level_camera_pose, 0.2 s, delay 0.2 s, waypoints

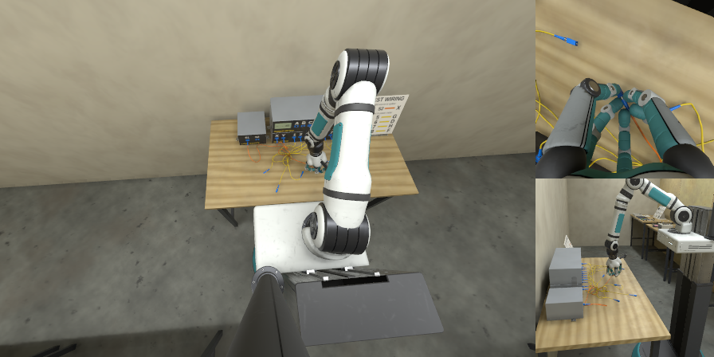R 281 896 462, 28 95 -15, -84 31 44, 20, tips 0 -25 147, 9 -3 147, 9 12 132, -9 11 132, -9 -3 147. Base. Camera 950, 0 91 41, 100 0 0
R570724366528595485416531544020t500500500i500500500m500500500r500500500l500500500 B500500500

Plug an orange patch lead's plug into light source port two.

R570724365528595485416531544032t500504497i488501493m506508506r494510507l513501492 B500499500
